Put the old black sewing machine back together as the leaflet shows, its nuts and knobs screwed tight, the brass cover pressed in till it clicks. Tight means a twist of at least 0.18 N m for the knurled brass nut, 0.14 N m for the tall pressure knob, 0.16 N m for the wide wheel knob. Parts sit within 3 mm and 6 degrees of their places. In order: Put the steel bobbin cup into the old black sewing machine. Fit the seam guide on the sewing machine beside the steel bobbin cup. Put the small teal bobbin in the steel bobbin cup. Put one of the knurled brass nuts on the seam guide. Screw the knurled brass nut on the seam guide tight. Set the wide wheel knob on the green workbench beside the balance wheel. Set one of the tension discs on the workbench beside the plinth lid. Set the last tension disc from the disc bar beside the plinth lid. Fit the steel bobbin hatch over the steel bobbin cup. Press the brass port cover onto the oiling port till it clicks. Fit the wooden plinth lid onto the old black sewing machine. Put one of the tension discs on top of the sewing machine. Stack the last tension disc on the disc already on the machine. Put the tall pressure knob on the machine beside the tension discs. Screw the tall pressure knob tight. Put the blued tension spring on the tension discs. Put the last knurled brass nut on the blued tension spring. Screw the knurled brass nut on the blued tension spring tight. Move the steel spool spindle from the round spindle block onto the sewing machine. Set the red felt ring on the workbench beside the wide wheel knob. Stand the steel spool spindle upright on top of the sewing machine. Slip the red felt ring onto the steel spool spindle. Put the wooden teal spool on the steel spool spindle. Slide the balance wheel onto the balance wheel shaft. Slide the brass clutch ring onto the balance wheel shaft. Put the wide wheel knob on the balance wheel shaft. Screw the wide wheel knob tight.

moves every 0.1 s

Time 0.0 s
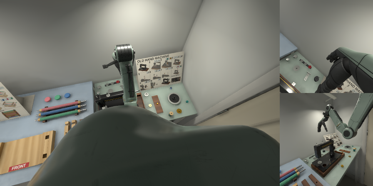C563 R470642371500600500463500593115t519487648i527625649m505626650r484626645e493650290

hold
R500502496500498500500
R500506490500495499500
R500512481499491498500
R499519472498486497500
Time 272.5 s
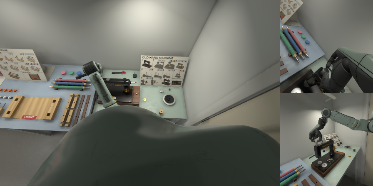C563 R421677379500600500474500597008t522536629i524573631m508554576r487552568e476651283

R500501499501536500500
R500501499500536499500
R500501500500537499500
R499502500500538499500
R499502500500540499500
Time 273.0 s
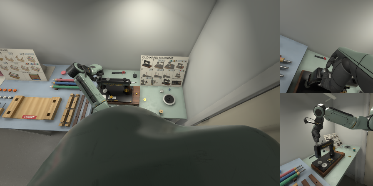C563 R421677379499600501543500590008t522536629i524574631m508554576r487552568e466647286

R499501500500540499500
R499501500499540499500
R499501500499540499500
R500501500500533499500
R500501500500517499500
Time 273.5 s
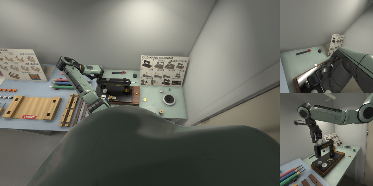C563 R421677378500600501590500543008t522536629i524574631m508554576r487552568e453633297

hold
R500501500499501500500
hold
hold
R500501500500499499500t501505498i501495498
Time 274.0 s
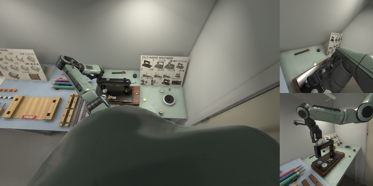C563 R421677378500600501591500541008t522536629i524573631m508554576r487552568e452632298

R500501501500497500500t500501500i500499500
R500501501500494500500t500499500i500501500
R500501501500490500500
R499501500500478499500t500498500i500502500
R499500500500466500500t500496500i499505500m500499505r500498504
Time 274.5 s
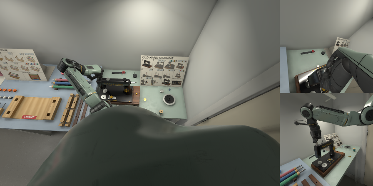C563 R421677378500600500577500564011t522534629i524575631m508554576r487552568e455637294

R500500500500461500500t500498500m500498508r500499506
R501500500500460500500m500498509r500499506
R500500500500460500500t500501500m500500507r500499506
R500500501500461500500m500501505r500498505
R500500501501462501500r500499504
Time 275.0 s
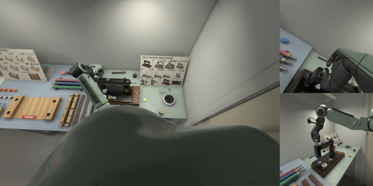C563 R421677379501600500512500599013t522533629i523579631m508552588r487549578e469648284

R500500500501463501500m499500502
R500500499500465501500r500500501
R499500500500466501500m500500501
R499500501500466501500
R499501500499465500500
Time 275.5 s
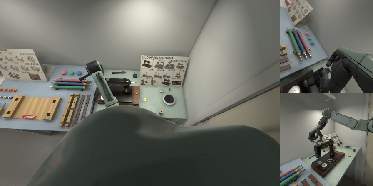C563 R420677379500600501453499588013t522533629i523579631m508552589r487549579e478651284

R500500500499465500500
R500499500499465501500
R500500500499465501500
R500500500499470501500
R499500500499484501500
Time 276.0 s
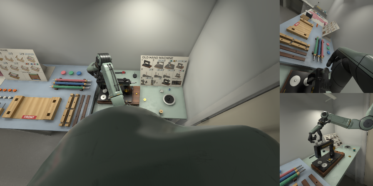C563 R420677378500600501408500540013t522533629i523579631m508552590r487549579e480646294

hold
R500499499500500500500
R500499500
Rt500503500i500497500
Rt500505500i501494500
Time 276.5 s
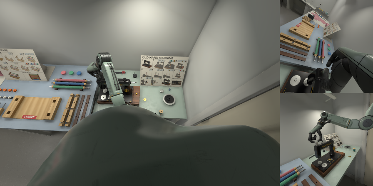C563 R420677379500600501408500539011t522535629i523578631m508552590r487549579e480646295

R500500501499501500500
R500499500499502500500t500499500i501494500
R500500500500504500500i500499499
R500500500500507500500t500501499i500497498m500500499
R500500500500513500500t501504498i501495497m500500496r500500497
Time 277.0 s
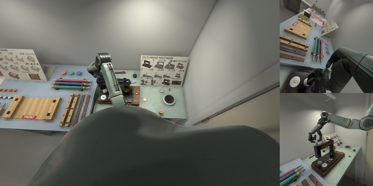C563 R420677379500600500412500547008t522535629i524573631m508552589r487549579e480646294

R501500499500524500500t501507497i501493497
R501500499500532500500m500500496r500500496
R500500499500535499500t501507497i501492497m500500496r500500497
R500501499500535499500m500500496r500500497
R500501499501535500500m500500496r500500497
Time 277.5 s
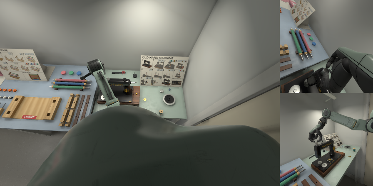C563 R420677379500600500455500589008t522536629i524573631m508552582r487549574e478650285

R501501499501536500500m500500496r500501497
R500501499500536499500m500500496r500501497
R500501499500535499500
R500501499500524499500m500501498r500501497
hold
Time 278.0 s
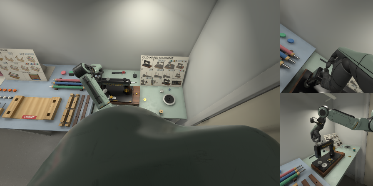C563 R421677379500600500509500600008t521536629i524573631m508553577r487550569e471649283

hold
R500501500500502500500m500501499r499501499
R500501499500505500500t503511495i502488494
R500501499500509500500t503514494i503486493r500501500
R500501499500512500500t503514493
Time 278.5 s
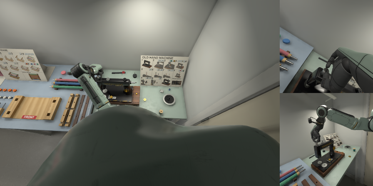C563 R421677379500600500518500598008t520536629i524573631m508554576r486552568e470649284

R500501499500514500500
R500501499500514500500t504514493
R500501499499514500500
R500500499499513499500
R500500499500508499500
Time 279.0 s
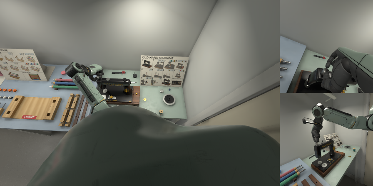C563 R421677379500600500541500591008t519536629i525573631m508554576r486552568e465646286

R500500499500503500500
hold
hold
R501501499500507500500t507514493r500500499
R501501499500513500500
R501501499500516500500
